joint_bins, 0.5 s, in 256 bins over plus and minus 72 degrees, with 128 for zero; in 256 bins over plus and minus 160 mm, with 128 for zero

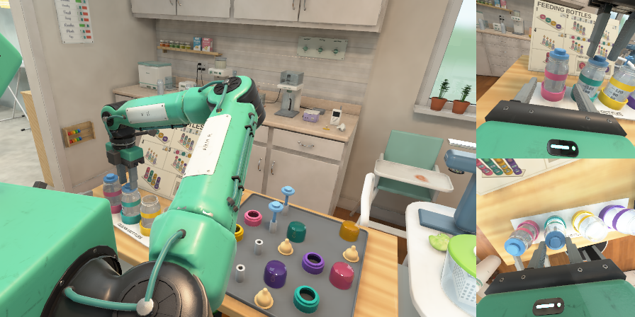R joints 113 4 -111 84 -65 75 -83, 570 82 142, 0 -1 -100, -41 -91 1, 40. L joints 38 63 -70 131 147 42 92, 556 188 72, 91 -40 -9, -41 -91 -1, 76. Torso joints 617. Base. Camera -109 -344 585, 90 13 -42, 17 -98 6

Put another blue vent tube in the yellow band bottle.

133 146 128 139 128 132 121 93 128 128 128 128 128 128 128 176 128 128 128 128
